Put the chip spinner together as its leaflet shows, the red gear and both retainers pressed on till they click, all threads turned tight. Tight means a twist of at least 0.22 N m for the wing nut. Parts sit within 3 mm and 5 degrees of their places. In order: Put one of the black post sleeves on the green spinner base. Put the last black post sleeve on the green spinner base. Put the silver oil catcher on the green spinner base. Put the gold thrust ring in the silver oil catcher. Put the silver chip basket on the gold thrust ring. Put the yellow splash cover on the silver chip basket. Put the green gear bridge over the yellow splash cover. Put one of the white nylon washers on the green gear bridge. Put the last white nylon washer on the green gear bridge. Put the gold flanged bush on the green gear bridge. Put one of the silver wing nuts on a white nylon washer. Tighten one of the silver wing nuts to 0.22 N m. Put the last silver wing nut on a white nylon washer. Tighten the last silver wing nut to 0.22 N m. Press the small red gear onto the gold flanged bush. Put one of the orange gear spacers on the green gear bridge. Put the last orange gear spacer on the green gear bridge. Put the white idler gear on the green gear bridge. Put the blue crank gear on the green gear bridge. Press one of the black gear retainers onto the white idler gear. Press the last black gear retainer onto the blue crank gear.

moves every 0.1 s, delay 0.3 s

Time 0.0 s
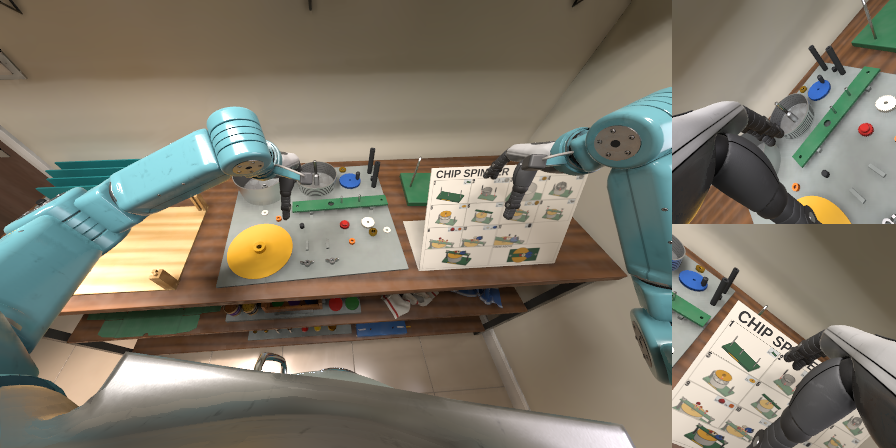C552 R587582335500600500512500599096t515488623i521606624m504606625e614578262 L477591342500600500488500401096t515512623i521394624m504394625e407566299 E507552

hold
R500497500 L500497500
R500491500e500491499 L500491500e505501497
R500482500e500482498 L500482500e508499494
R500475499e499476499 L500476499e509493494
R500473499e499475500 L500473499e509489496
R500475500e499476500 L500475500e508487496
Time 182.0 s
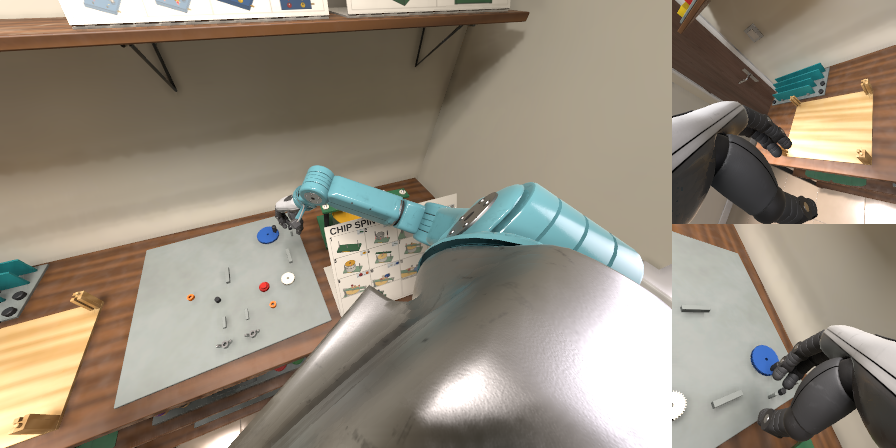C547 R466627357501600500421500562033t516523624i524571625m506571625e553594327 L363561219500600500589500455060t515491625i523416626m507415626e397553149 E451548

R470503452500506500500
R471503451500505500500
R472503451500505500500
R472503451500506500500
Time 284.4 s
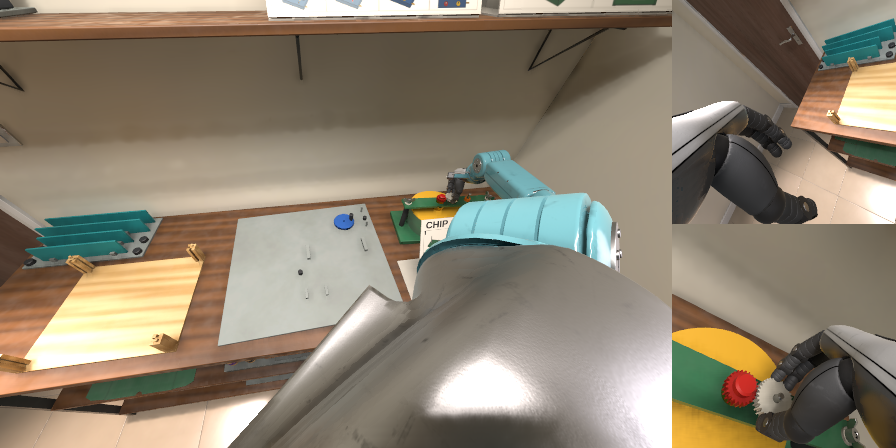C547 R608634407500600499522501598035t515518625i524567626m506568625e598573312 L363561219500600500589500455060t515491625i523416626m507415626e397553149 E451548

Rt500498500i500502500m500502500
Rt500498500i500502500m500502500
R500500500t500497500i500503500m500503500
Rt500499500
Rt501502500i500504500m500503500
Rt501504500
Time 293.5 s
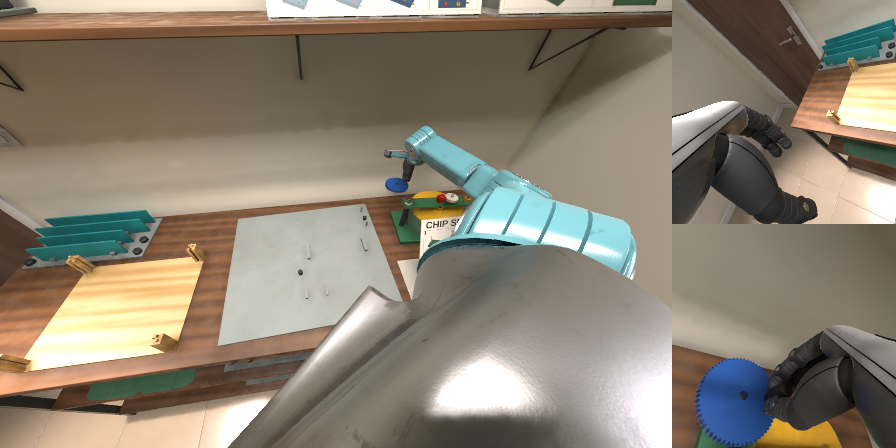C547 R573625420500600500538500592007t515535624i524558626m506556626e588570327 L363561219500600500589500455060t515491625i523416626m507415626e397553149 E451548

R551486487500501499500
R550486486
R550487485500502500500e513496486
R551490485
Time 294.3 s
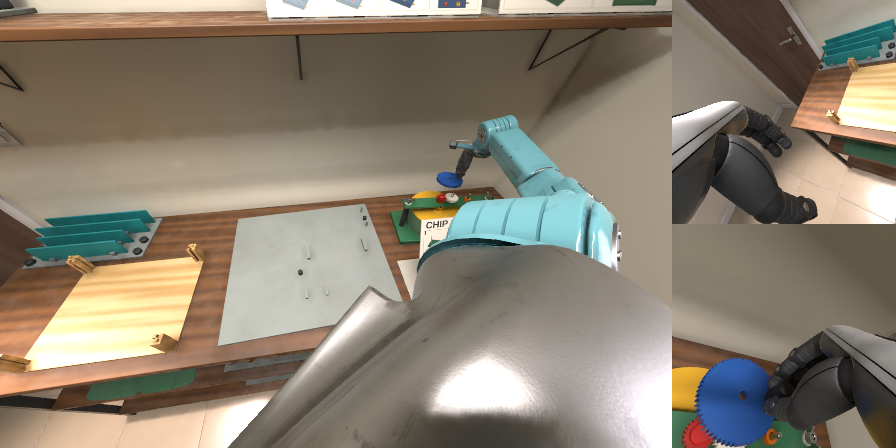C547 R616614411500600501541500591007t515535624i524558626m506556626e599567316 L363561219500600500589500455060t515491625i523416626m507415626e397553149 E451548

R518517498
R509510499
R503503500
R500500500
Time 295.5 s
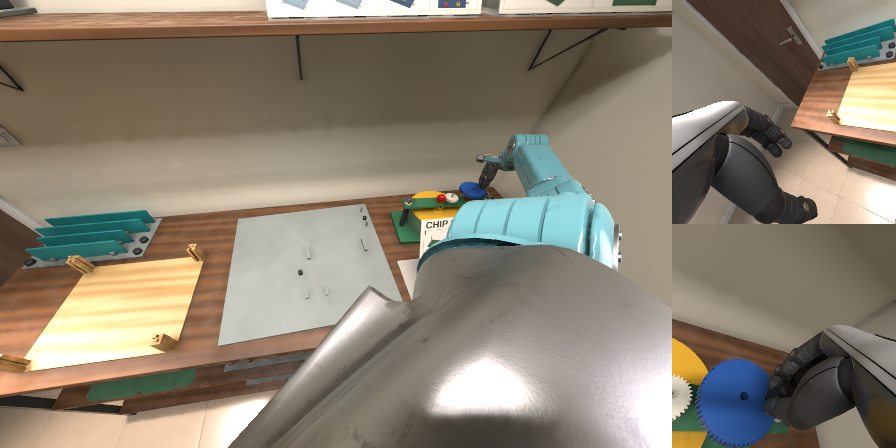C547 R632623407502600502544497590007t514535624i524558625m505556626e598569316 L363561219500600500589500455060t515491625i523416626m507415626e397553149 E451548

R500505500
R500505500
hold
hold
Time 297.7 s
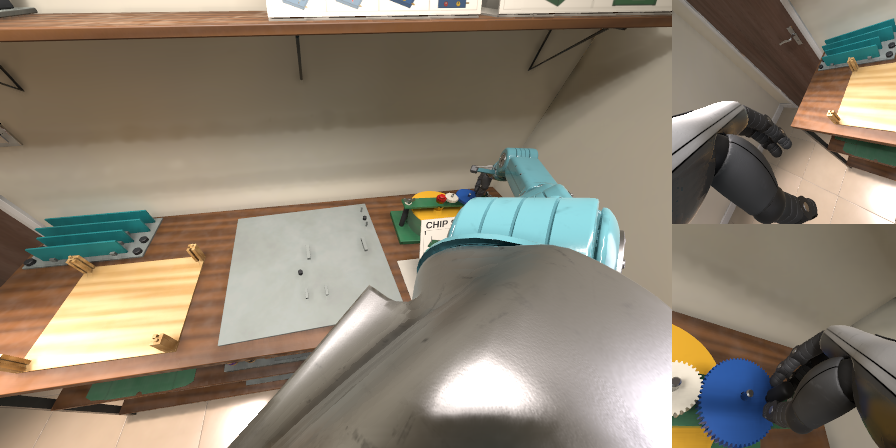C547 R632630408502600503544497590015t514531624i524562625m505561625e595571318 L363561219500600500589500455060t515491625i523416626m507415626e397553149 E451548

R500493500
R500480500
R492471498500498500500
R479471495500495500500
R464480491500491500500t500494500i500506500m500506500e513503477
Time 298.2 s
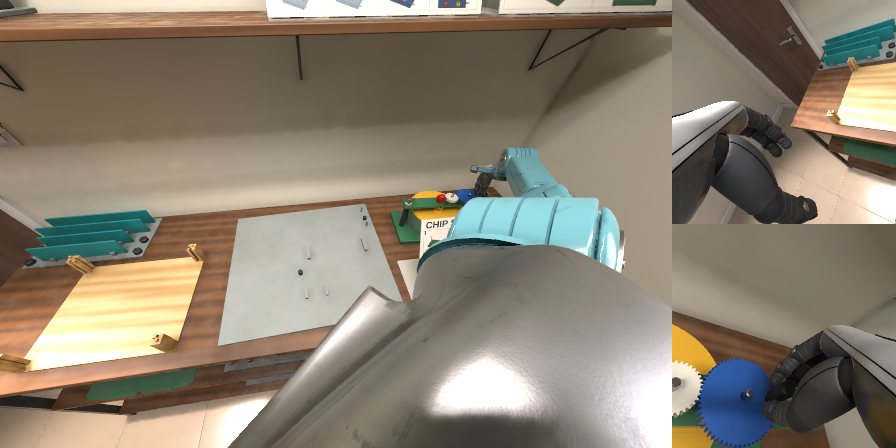C547 R632628408501600503544497590015t515532624i524562625m506562625e597571317 L363561219500600500589500455060t515491625i523416626m507415626e397553149 E451548

R452493488500489500500t500491500i500508500m500509500
R445503486499488501500
R443508486499488501500
R443509487499488501500
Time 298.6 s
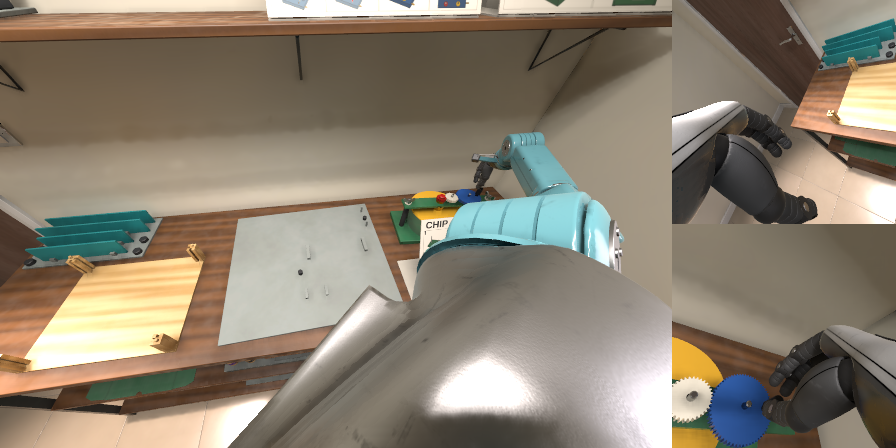C547 R621618405502600503536496593020t515530624i524564625m506564625e601572308 L363561219500600500589500455060t515491625i523416626m507415626e397553149 E451548

R443510486499488501500
R443509486499487501500
R443509485499487501500e498506495
R443509485499487501500e498505497
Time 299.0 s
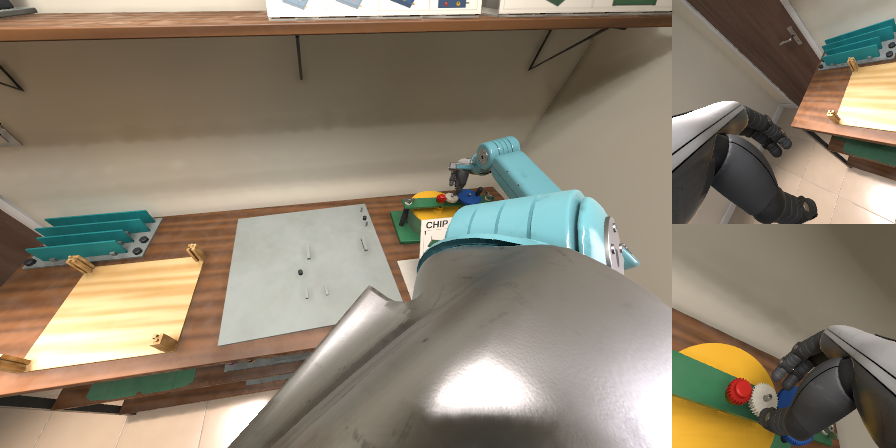C547 R598621399501600503520497598032t515523624i524570625m506571625e601577302 L363561219500600500589500455060t515491625i523416626m507415626e397553149 E451548

R443509484499488501500e497506499
R444509483500488501500e495507501
R445508482500488501500
R445508481499488500500
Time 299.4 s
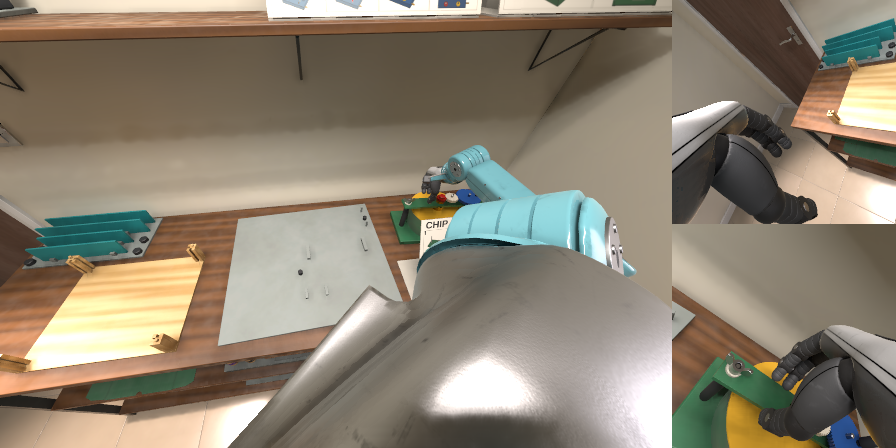C547 R574624393501600502502498600032t515523624i524570625m506571625e600580300 L363561219500600500589500455060t515491625i523416626m507415626e397553149 E451548

R445508480499488500500
R446508479499487501500
R446508478499487501500
R447507478500488500500
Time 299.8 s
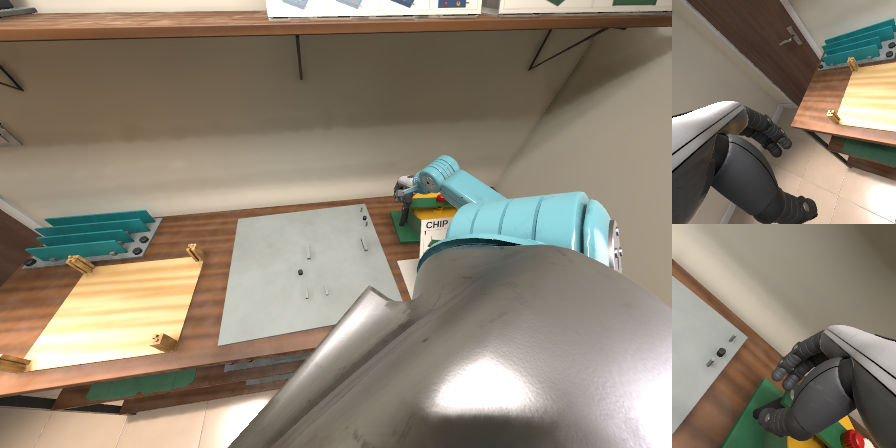C547 R551628385501600502485498599032t515523624i524570625m506571625e597583302 L363561219500600500589500455060t515491625i523416626m507415626e397553149 E451548

R447507477500488500500
R447507476499488501500e484508515
R447508476499488501500
R447508475499488501500
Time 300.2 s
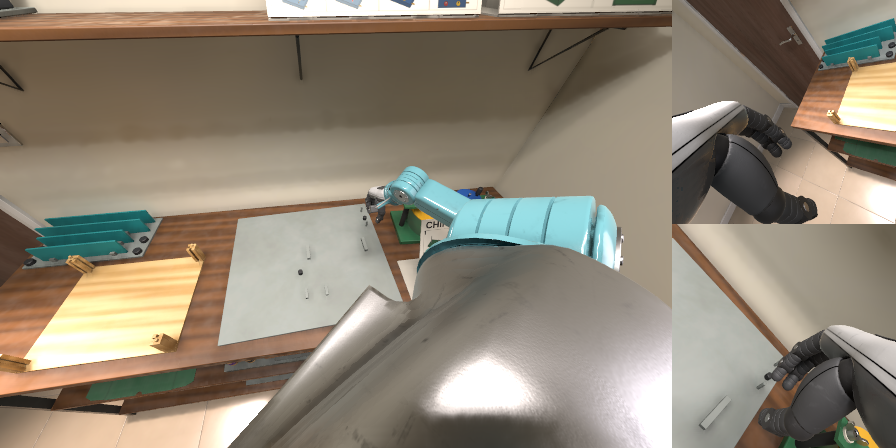C547 R529631376501600502467499595032t515523624i524570625m506571625e592587306 L363561219500600500589500455060t515491625i523416626m507415626e397553149 E451548

R448507475500488500500
R448507475500487500500
R448509475500487500500
R449514476499488501500
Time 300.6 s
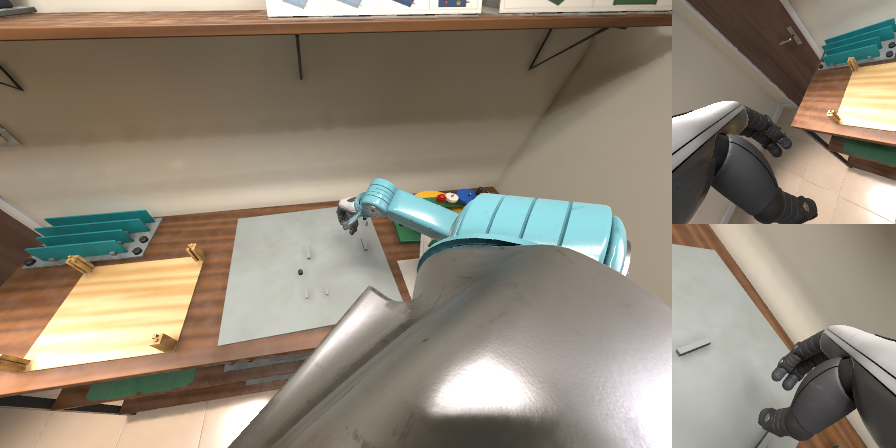C547 R507634366500600501452500588032t515523624i524570625m506571625e582592312 L363560219500600500589500455060t515491625i523416626m507415626e397553149 E451548

R452521478499488501500
R459529481499488500500
R467535485500489500500
R477535490500492501500
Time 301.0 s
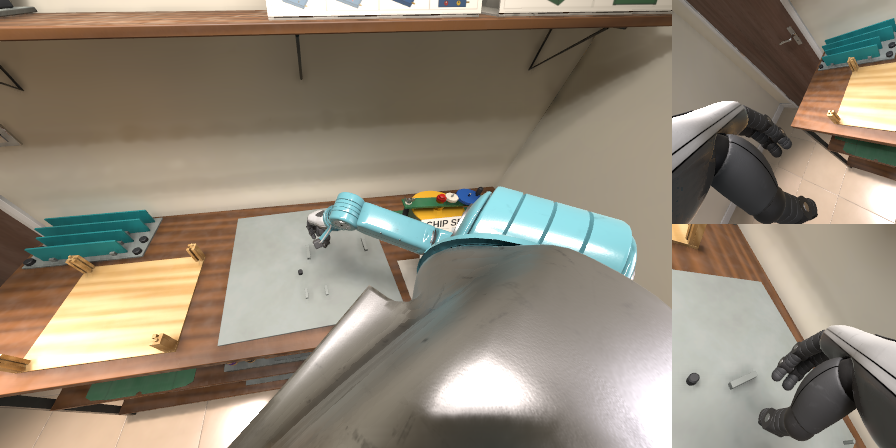C547 R485639356500600500437500578032t515523624i524570625m506571625e568599314 L363560219500600500589500455060t515491625i523416626m507415626e397553149 E451548

R486530494
R493520497
R497510498500500500500
hold
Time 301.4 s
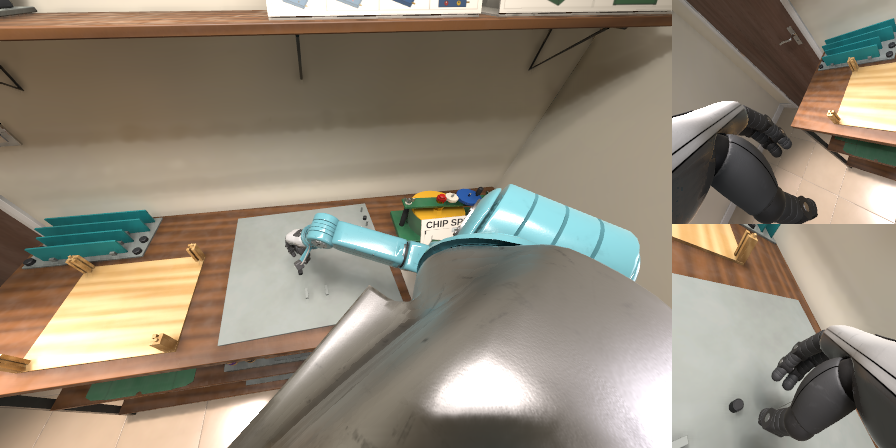C547 R473653350500600500427500568032t515523624i524570625m506571625e559604311 L363560219500600500589500455060t515491625i523416626m507415626e397553149 E451548

hold
hold
R502510501
R503520501500500501500
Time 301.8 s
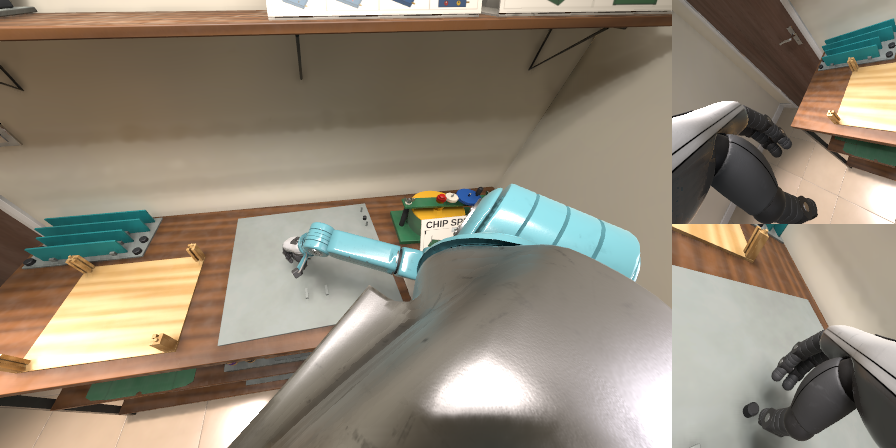C547 R471656349500600500427500568032t515523624i524570625m506571625e558605310 L363560219500600500589500455060t515491625i523416626m507415626e397553149 E451548

R503524500
R501520500
R500516500
R500512500
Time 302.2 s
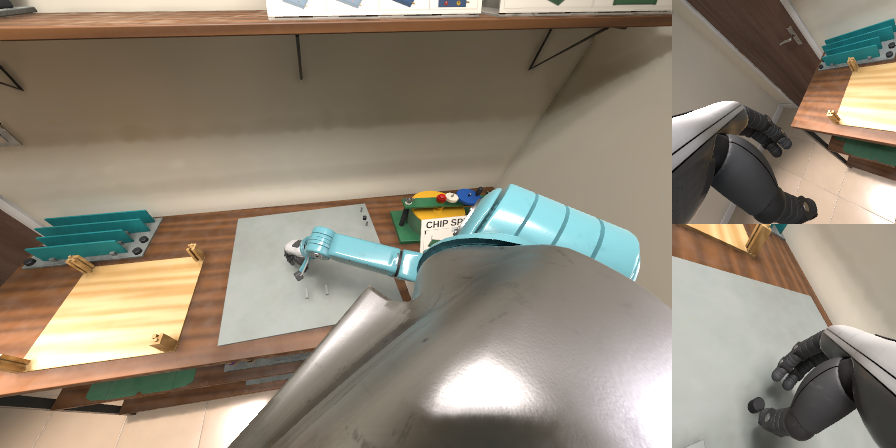C547 R472663350500600500427500568032t515523624i524570625m506571625e558605309 L363560219500600500589500455060t515491625i523416626m507415626e397553149 E451548

R500508500
R500506500
hold
hold
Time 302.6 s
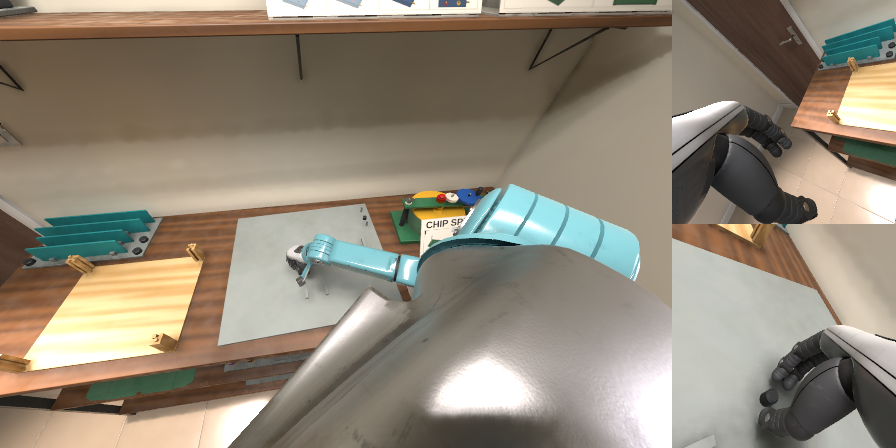C547 R472668350500600500427500568032t515523624i524570625m506571625e557606308 L363560219500600500589500455060t515491625i523416626m507415626e397553149 E451548

hold
Rt500505500i500496500m500495500
hold
Rt500505500m500495500
Rt500504500i500496500m500495500
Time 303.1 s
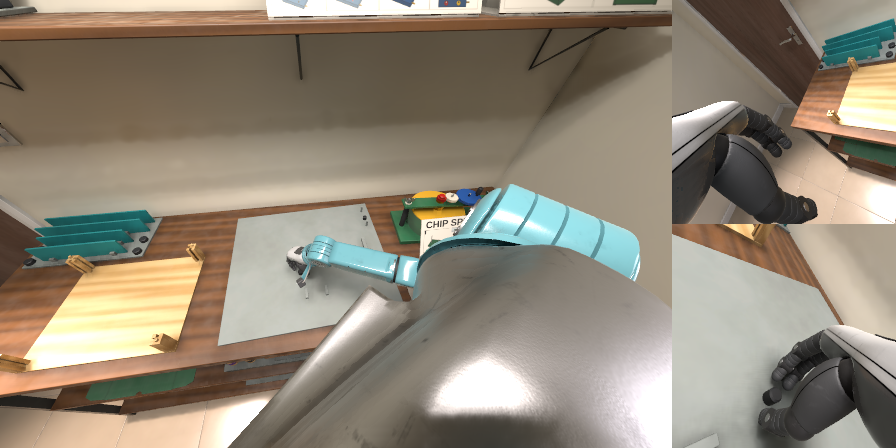C547 R472669350499600500427500568031t515524624i524569625m506570625e557606307 L363560219500600500589500455060t515491625i523416626m507415626e397553149 E451548

Rt500504500i500496500m500495500
Rt500504500m500495500
Rt500504500i500496500m500495500
Rt500504500i500496500m500495500
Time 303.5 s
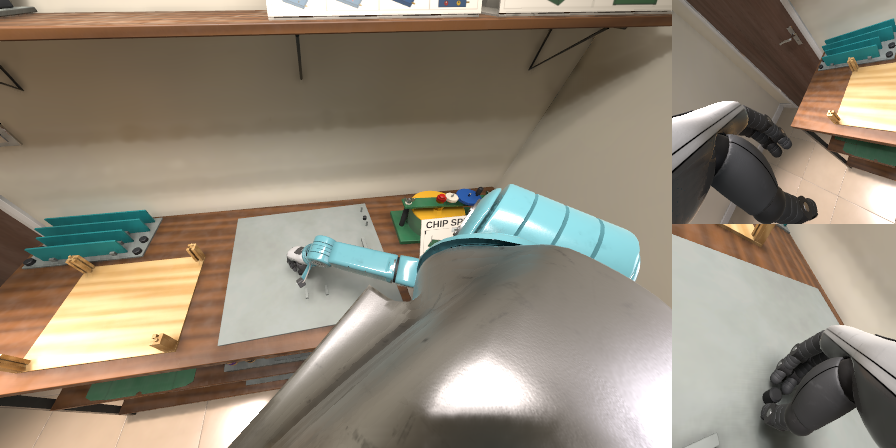C547 R472669350500600500427500568019t515530624i524564625m506563626e557606307 L363560219500600500589500455060t515491625i523416626m507415626e397553149 E451548

Rt500504500i500496500m500495500
Rt500504500i500496500m500494500
Rt500499500i500501500m500497500
Rt500505498i499498499m500498498
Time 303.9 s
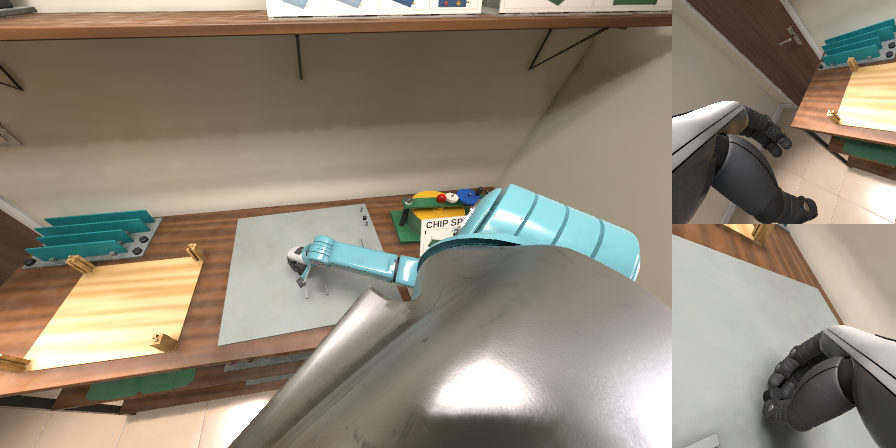C547 R472669350500600500427500568011t515533624i524560625m506558626e557606307 L363560219500600500589500455060t515491625i523416626m507415626e397553149 E451548

Rt501510497i499497499m500497498
Rt501510497m500498498
Ri499496499
Rt500507498m500497498
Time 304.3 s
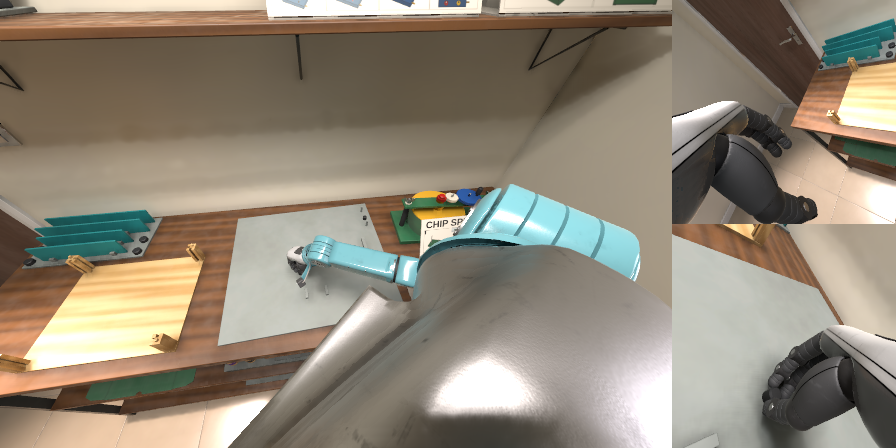C547 R472669350500600500427500568009t515534624i524560625m506556625e557606307 L363560219500600500589500455060t515491625i523416626m507415626e397553149 E451548

Ri499495498m500496498
hold
hold
R503489503500502500500t500508498
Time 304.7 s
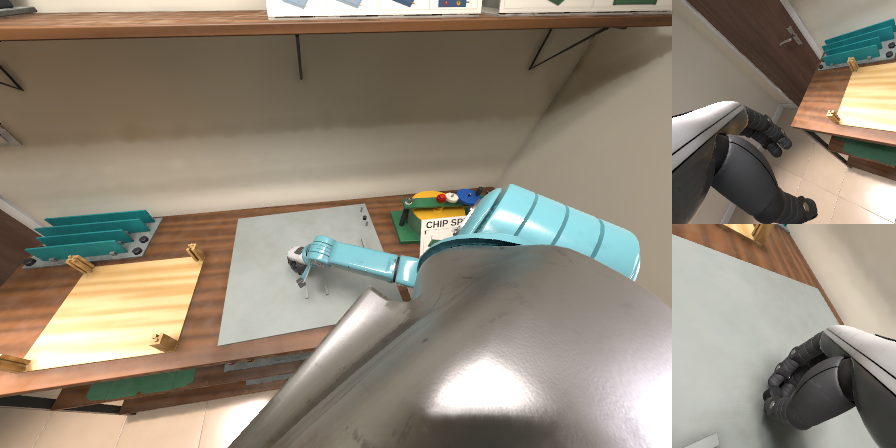C547 R472669350500600500427500568008t515535624i524560625m506556625e557606307 L363560219500600500589500455060t515491625i523416626m507415626e397553149 E451548

R509478509500504500500
R519473519500507500500i499495499
R528476529500509500500t501509497
R535479535500510500500
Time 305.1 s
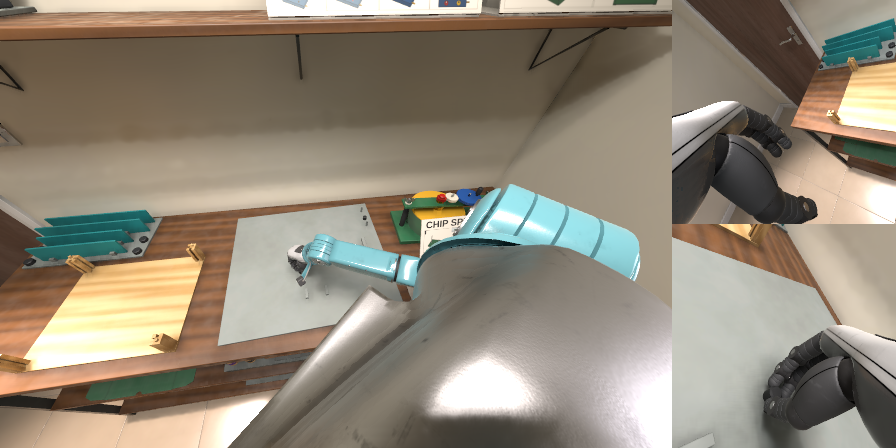C547 R474665351500600500429500570008t515535624i524560625m506556625e559606308 L363560219500600500589500455060t515491625i523416626m507415626e397553149 E451548

R539481536500511500500
R542481533500511499500t501509497i499494498
R545481530500511499500e528479509
R547481527500511500500
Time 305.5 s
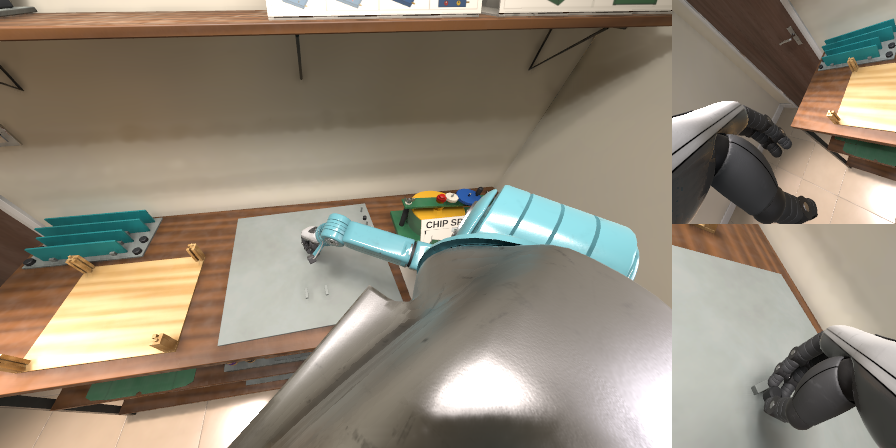C547 R487655364499600500439499579007t515536624i524560626m506556625e567600312 L363560219500600500589500455060t515491625i523416626m507415626e397553149 E451548

R549481524500511500500t501510497m499495498
R550482521500511500500
R550481520500511500500
R551481518500511499500i498494498m500497499
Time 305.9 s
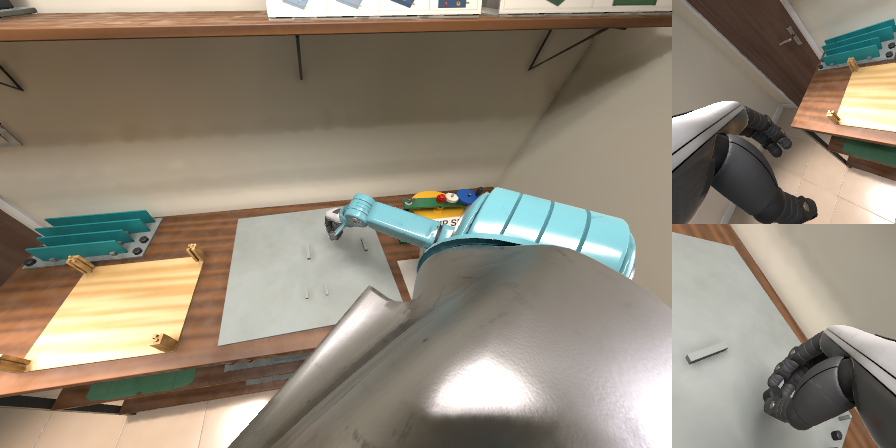C547 R507648376500600500453500588007t515536624i524560625m506556625e580592315 L363561219500600500589500455060t515491625i523416626m507415626e397553149 E451548

R552481517500511499500
R552482516500511499500
R552482516500511500500
R552482515500511500500
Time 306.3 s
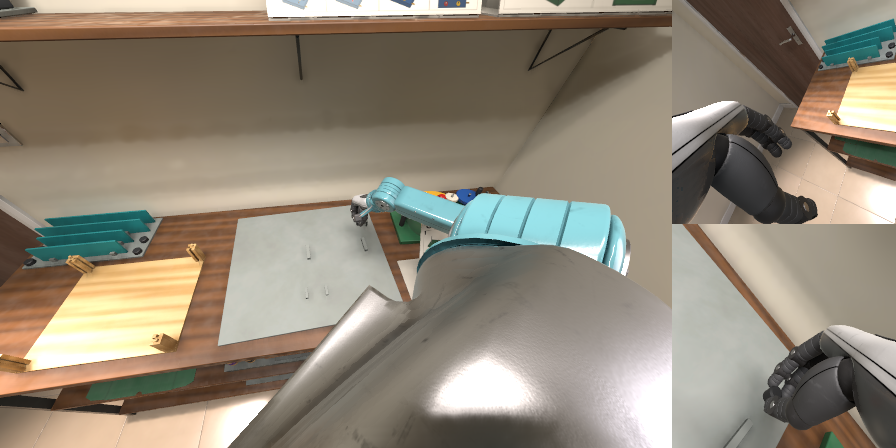C547 R528640384500600500467500594007t515536624i524560625m506555625e591583312 L363561219500600500589500455060t515491625i523416626m507415626e397553149 E451548

R552481514500511499500
R552481513500511499500
R553482513500511499500
R553482514500511499500
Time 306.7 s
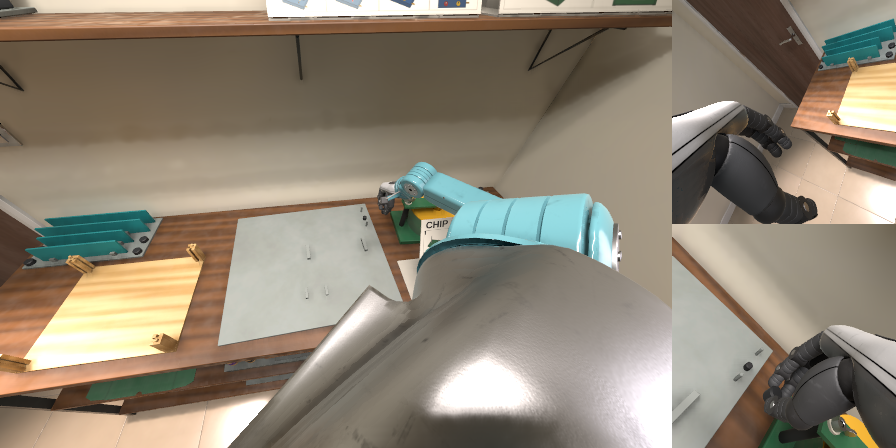C547 R550632390499600500482500598007t515536624i524560625m506555625e598578308 L363561219500600500589500455060t515491625i523416626m507415626e397553149 E451548

R553482514500511500500
R552482513500511500500
R553482513500511499500
R553484514500511499500e504488505
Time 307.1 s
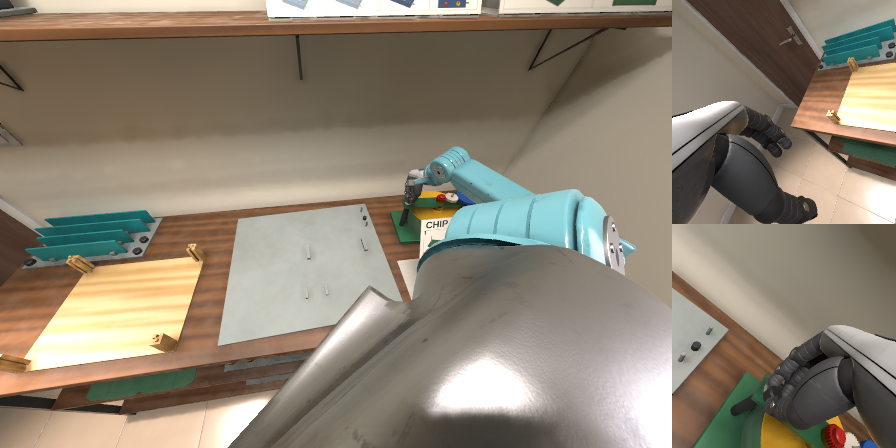C547 R572624396500600500498500600007t515536624i524560625m506555625e602574304 L363561219500600500589500455060t515491625i523416626m507415626e397553149 E451548

R553488515500511499500
R548498514500510499500
R542509512500509499500
R531516510500506499500
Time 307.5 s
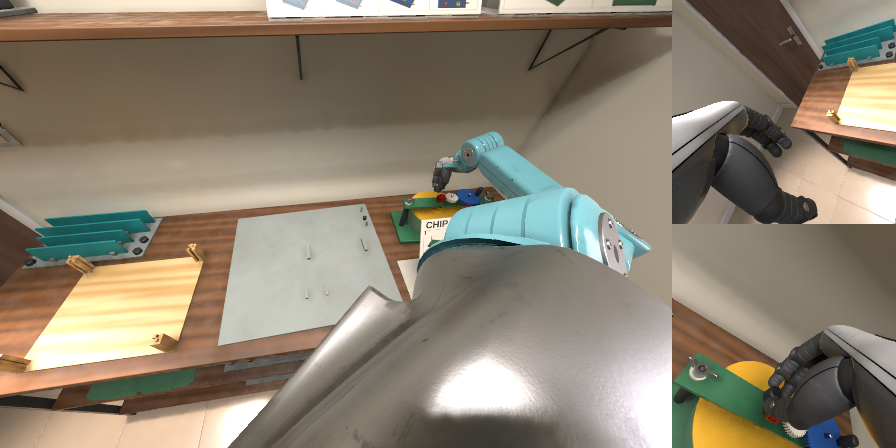C547 R594618402500600500514500599007t515536624i524560625m506555625e603570306 L363561219500600500589500455060t515491625i523416626m507415626e397553149 E451548

R519517507
R509512504
hold
hold
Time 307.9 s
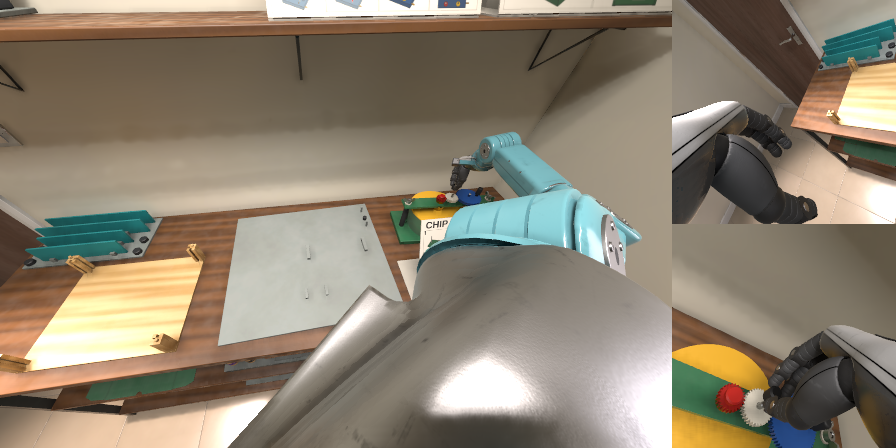C547 R608623405500600499522501597007t515536624i524560625m506555625e601570310 L363561219500600500589500455060t515491625i523416626m507415626e397553149 E451548

hold
R501502499501500500500
R501505499t500510497i499493498
R501507499
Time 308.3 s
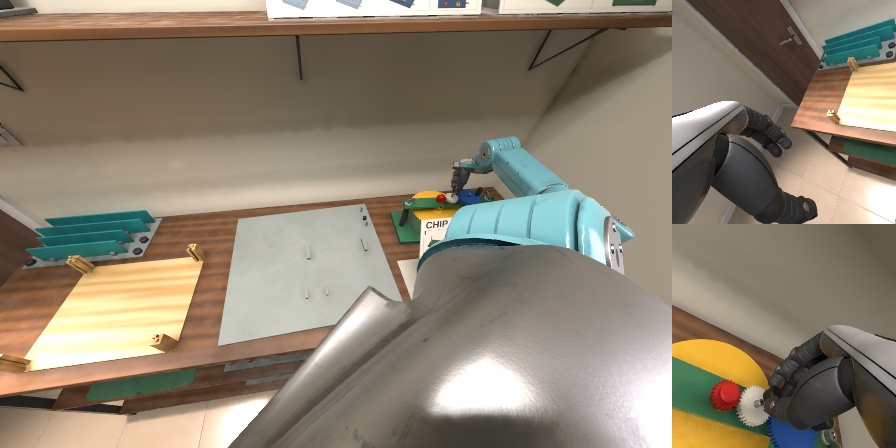C547 R608624406500600500522500598007t515536624i524560625m506555625e601570310 L363561219500600500589500455060t515491625i523416626m507415626e397553149 E451548

R500507500500500501500
R500507500
R500507500
R500506500
